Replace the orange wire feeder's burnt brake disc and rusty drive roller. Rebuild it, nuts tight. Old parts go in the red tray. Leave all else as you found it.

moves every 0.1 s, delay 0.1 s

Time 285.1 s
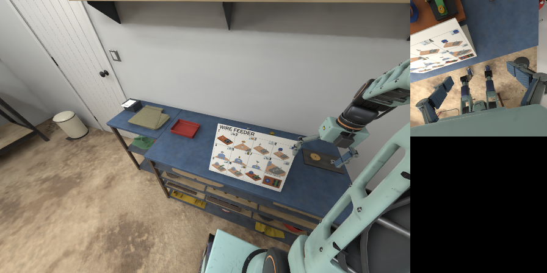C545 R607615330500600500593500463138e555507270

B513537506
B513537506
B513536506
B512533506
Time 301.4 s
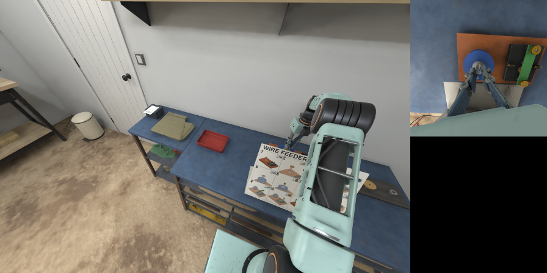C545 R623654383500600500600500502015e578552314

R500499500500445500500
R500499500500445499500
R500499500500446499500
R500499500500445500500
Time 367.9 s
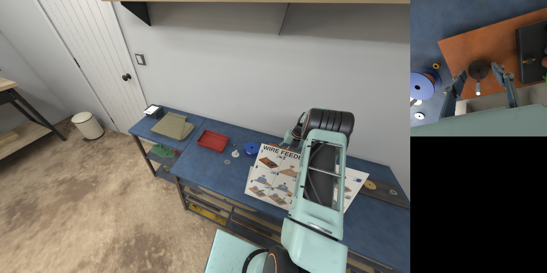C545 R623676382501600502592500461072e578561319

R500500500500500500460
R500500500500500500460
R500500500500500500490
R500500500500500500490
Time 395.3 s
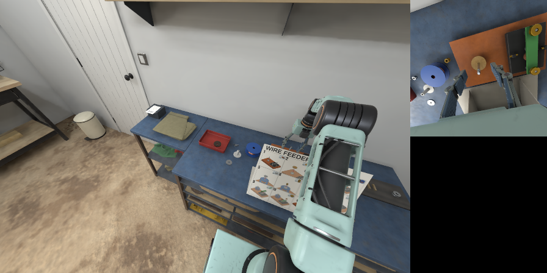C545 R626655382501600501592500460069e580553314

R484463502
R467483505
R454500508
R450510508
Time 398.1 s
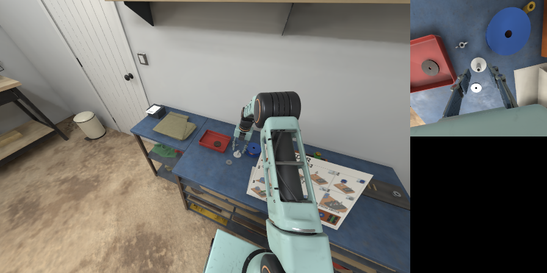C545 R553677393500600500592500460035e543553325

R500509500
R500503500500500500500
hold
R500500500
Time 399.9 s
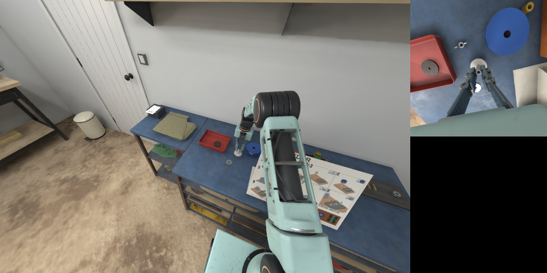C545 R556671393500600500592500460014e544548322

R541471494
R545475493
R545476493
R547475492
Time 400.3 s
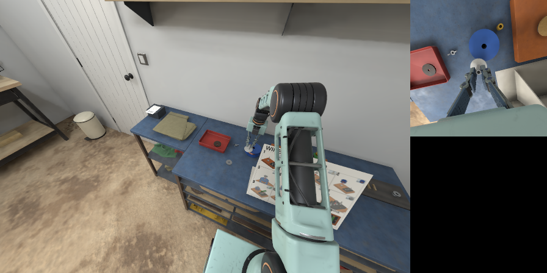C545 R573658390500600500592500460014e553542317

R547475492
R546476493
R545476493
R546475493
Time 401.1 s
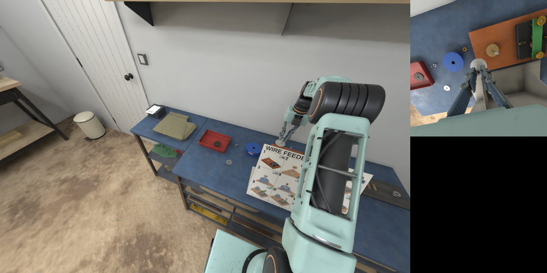C545 R613636384500600500592500460014e573542311

R536502494
R521513497
R507518499
R500515500
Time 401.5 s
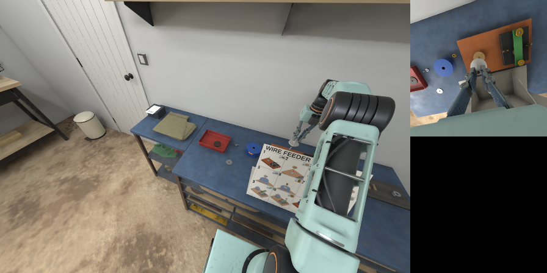C545 R626637382499600500592501460014e578546311

R500509500
hold
R500501500
hold
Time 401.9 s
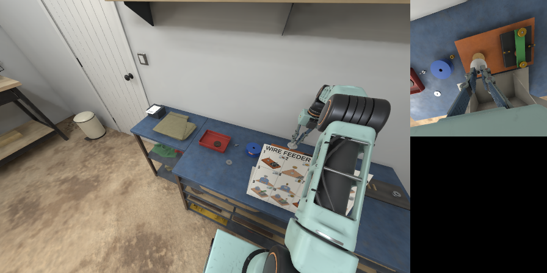C545 R626642382500600500592500460014e579548312

hold
R500502500
R500504500
R500505500
R500505500
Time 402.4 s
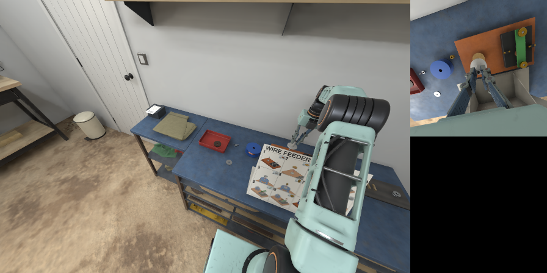C545 R626643382500600500592500460014e579548312

R500504500
R500504500
R500503500
R500503500
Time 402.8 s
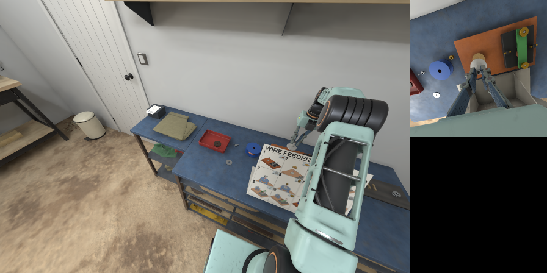C545 R626645382500600500592500460014e579549312

hold
hold
hold
R500505500
R500512500
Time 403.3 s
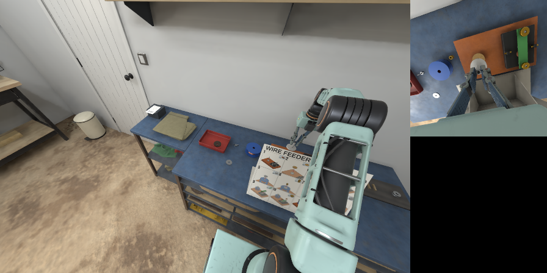C545 R626646382500600500592500460014e579549313

R500521500
R500525500
R500527500
R500527500
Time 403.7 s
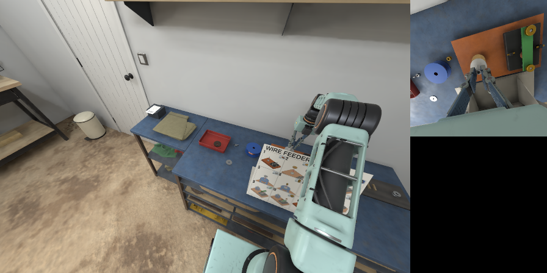C545 R626653382500600500592500460014e580552314

R500525500
R500522500
R500515500
R500509500
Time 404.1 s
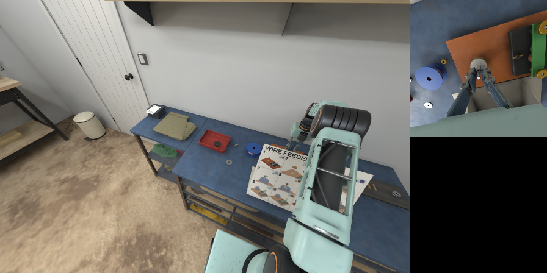C545 R626664382500600500592500460014e581558316

R500503500
hold
hold
R500501500500500500540
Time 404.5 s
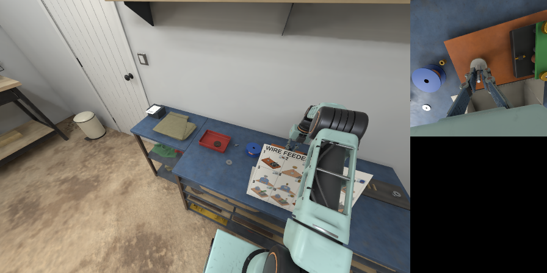C545 R626667382500600500592500460014e581559316

R500501500500500500540
R500501500500500500540
R500500500500500500540
R500500500500500500540
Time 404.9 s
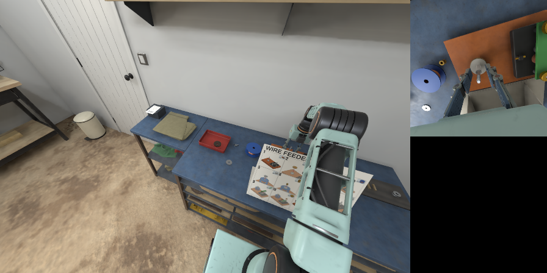C545 R626667382500600500592500460047e581559316

R500499500500500500540
R500500500500500500540
R500500500500500500534
hold
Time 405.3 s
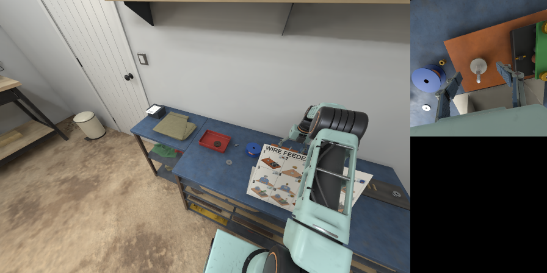C545 R626667382500600500592500460104e581559316

hold
R500496500
R500489500
R500477500
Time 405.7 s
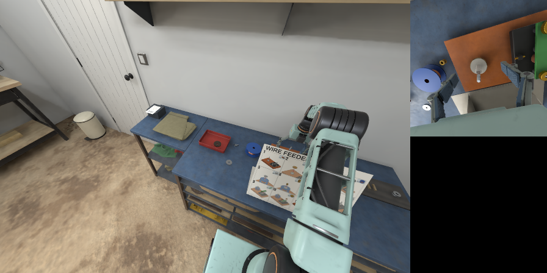C545 R626665382500600500592500460117e581558316

R500464500
R500454500
R499451500
R489461504
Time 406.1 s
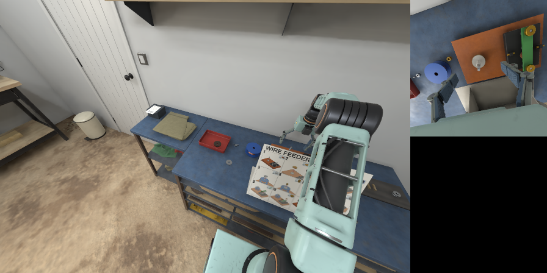C545 R626649382500600500592500460116e580551313

R473480511
R460500517
R455515518
R454521519
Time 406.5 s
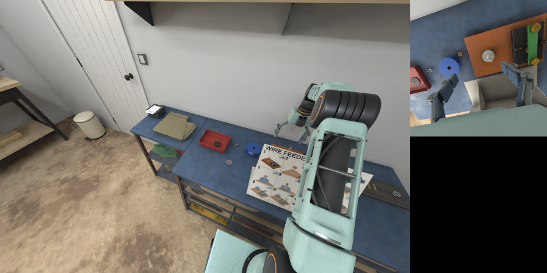C545 R613643387500600500591500460116e574546313

R454523518e475508514
R455523518e475509514
R453523519e477511513
R460526516e482514512
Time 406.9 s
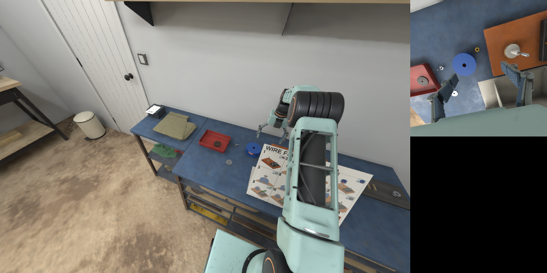C545 R590654396500600500591500460116e561550321

R469532512e487518512
R481532508e493517510
R491528504e498515507
R497521501e501511504
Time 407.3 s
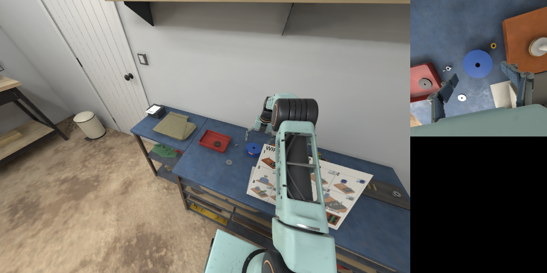C545 R581668400500600499592500460116e557558325

R500513500
R501506500
hold
R500500500
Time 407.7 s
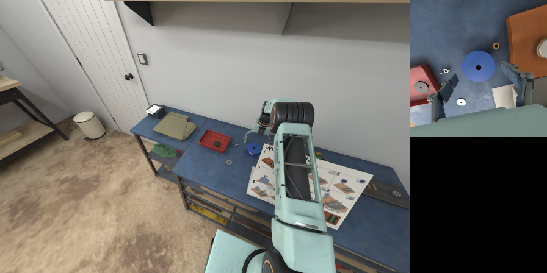C545 R581671400500600500591500460117e557560326

hold
hold
R500506500
R500512500
R500517500
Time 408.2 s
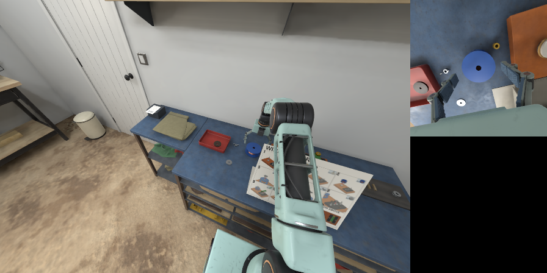C545 R581673400500600500592500460116e557560326

R500517500
R500514500
R500508501
R500504500
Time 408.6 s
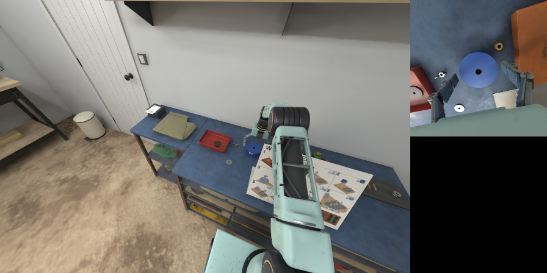C545 R581679400500600500592500460117e558564327

hold
hold
hold
R500500500500500500460
R500500500500500500460
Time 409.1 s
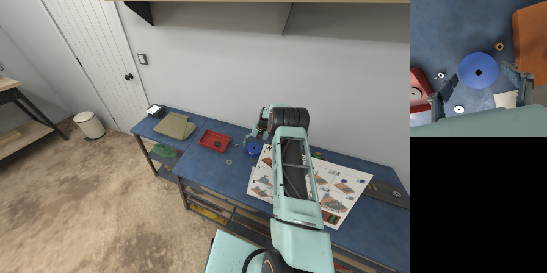C545 R581680400500600500592500460116e558565328

R500500500500500500460
R500500500500500500460
R500500500500500500490
R500500500500500500490
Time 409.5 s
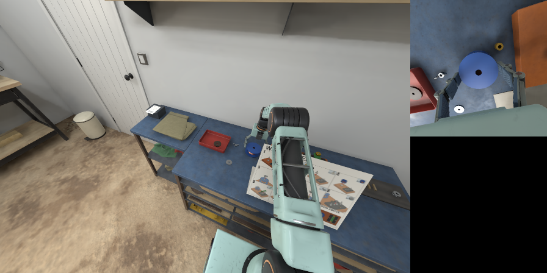C545 R581680400500600500592500460099e558565328

R500500500500500500490
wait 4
R500493500
R500485500
R503470499
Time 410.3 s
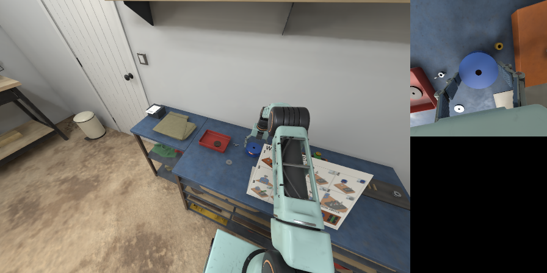C545 R581679399500600500592500460099e558564327

R507458497
R517455493
R527459489
R535462486
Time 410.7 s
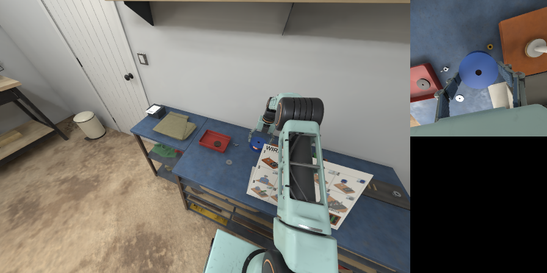C545 R588660396500600500591500460099e560552322

R537464485
R538465485
R537466485500500499500
R538465485
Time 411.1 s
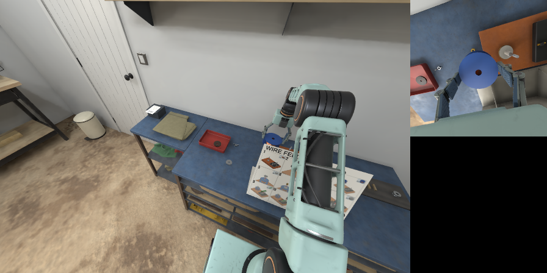C545 R602647391500600500592500460099e566547317

R538465484
R538466485
R537471485
R529492488
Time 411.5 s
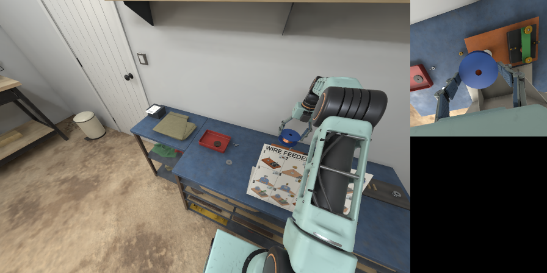C545 R621631384500600500592500460099e575543311

R517516493
R507526497
R501522499
R500513500
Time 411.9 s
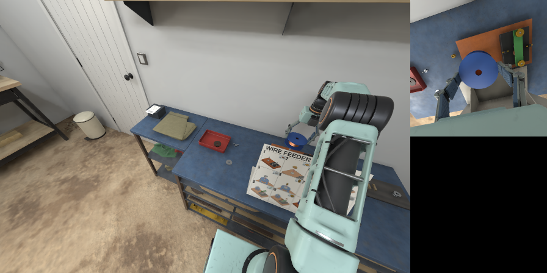C545 R626640381500600500592500460099e578546311

R500507500
R500502500
hold
hold
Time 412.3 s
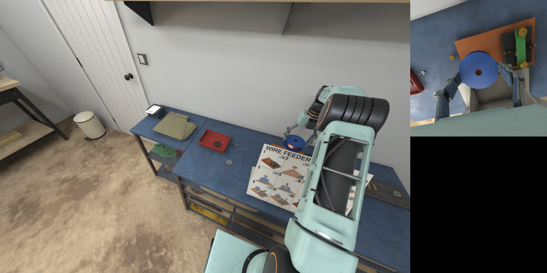C545 R626643382500600500592500460099e578547312

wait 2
R499500499
R500502499
R500503500
R500503500
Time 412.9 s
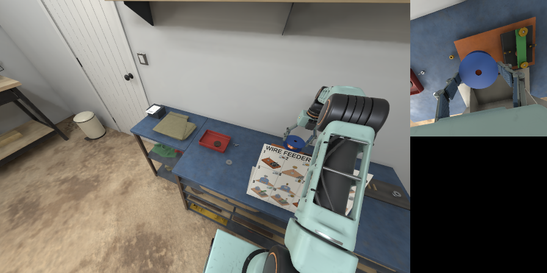C545 R626644381500600500592500460099e578547312

R500503500
R500502499
R500501499
R499501500
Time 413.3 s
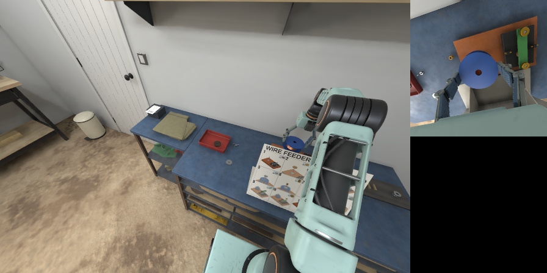C545 R626646381500600500592500460099e578548312

R499500500
hold
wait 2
R500503500
R500509499
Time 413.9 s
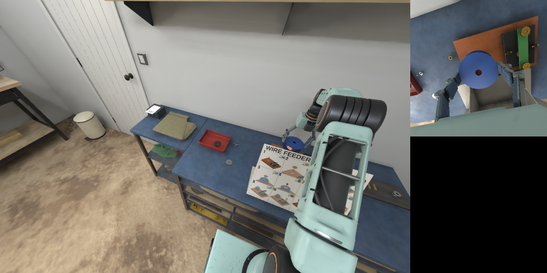C545 R626646382500600500592500460099e578549313

R500517499
R500522500
R500525500
R500524500
